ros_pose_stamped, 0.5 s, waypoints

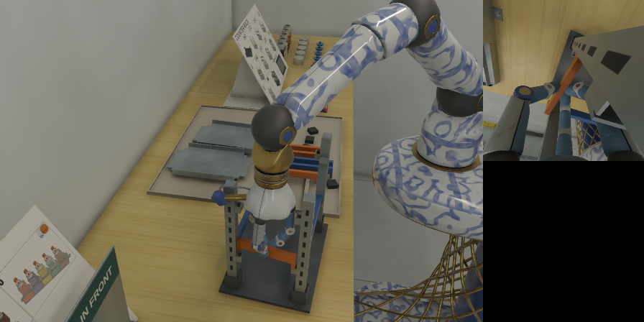R 449 423 141, 1 4 -100, -25 -97 -4, 4, tips 0 -14 146, 6 6 143, -4 6 144. Base. Camera 367 1050 749, 17 -82 -55, -98 -20 0
pose: {position: {x: 0.4487, y: 0.4226, z: 0.1406}, orientation: {x: -0.992, y: 0.128, z: -0.003, w: 0.021}}
gripper: {position: 0.0040}
thumb: {thumb_x: 0.0000, thumb_y: -0.0143, thumb_z: 0.1459}
index: {index_x: 0.0063, index_y: 0.0058, index_z: 0.1435}
middle: {middle_x: -0.0039, middle_y: 0.0059, middle_z: 0.1445}
base: {forward: 0.0000, left: 0.0000, turn_left: 0.000}

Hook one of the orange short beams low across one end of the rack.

pose: {position: {x: 0.4475, y: 0.4145, z: 0.1325}, orientation: {x: -0.998, y: 0.065, z: -0.002, w: 0.021}}
gripper: {position: 0.0103}
thumb: {thumb_x: 0.0000, thumb_y: 0.0063, thumb_z: 0.1339}
index: {index_x: -0.0125, index_y: -0.0071, index_z: 0.1286}
middle: {middle_x: 0.0165, middle_y: -0.0091, middle_z: 0.1268}
